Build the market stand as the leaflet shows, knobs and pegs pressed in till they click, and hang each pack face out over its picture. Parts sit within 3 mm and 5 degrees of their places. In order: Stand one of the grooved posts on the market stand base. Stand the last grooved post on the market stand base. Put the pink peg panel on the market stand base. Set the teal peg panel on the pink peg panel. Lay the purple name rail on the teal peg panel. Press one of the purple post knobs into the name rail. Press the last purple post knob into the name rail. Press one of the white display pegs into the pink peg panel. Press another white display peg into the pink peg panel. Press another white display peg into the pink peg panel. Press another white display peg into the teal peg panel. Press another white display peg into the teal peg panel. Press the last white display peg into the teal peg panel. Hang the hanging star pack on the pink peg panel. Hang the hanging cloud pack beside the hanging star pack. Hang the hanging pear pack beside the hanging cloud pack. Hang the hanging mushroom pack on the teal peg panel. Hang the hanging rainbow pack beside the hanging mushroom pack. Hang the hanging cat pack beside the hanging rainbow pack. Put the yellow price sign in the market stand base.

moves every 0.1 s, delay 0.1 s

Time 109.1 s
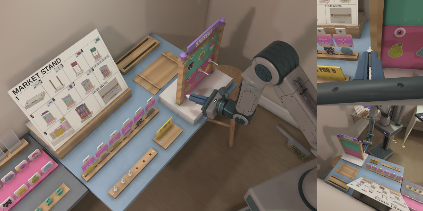C556 R534767445421523557558495582004e579668397

R514491526508507516500
R506493524506505512500
R498495520504503508500
R495498512
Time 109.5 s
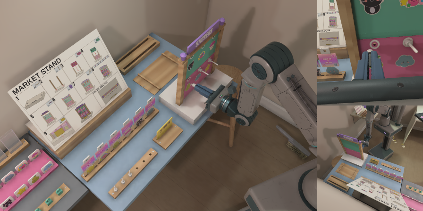C556 R539764455424502564564499576004e581676404

R497499505
hold
hold
R498500501
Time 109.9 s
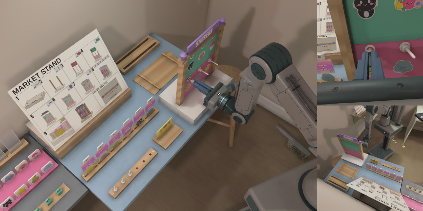C556 R538764457424500565565500576004e581676405

R497501502501501501500
R495501504
R494501505
R492499507
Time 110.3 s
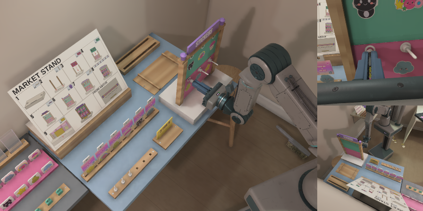C556 R536764458425498566566500575004e580678405

R492500507
R493500506
hold
R500500500
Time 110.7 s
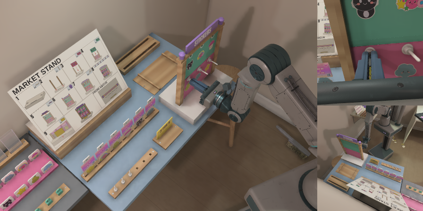C556 R534764460425498566566500575004e580678405

R502500498
R503500498
hold
hold
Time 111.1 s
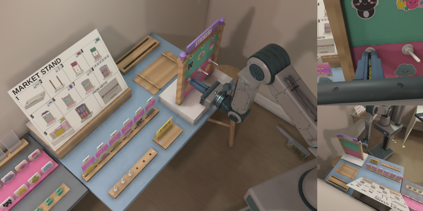C556 R535764459425498566566500575004e580678405

hold
R500500500500500500518
hold
hold
hold
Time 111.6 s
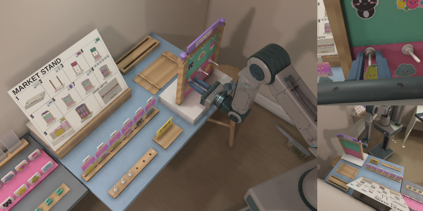C556 R535764459425498566566500575022e580678405

R504501496
R512504490
R518508482499499498500
R521509475497498495500e500497498
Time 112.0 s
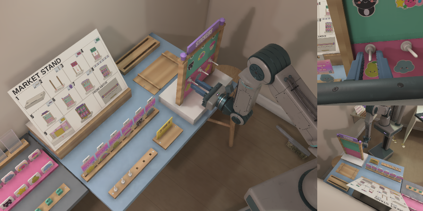C556 R539766455424499565565499576022e581678406

R517507471495496492500e498487492
R508503472492494489500e499476485
R501500475491492486500
R499499476490492485500
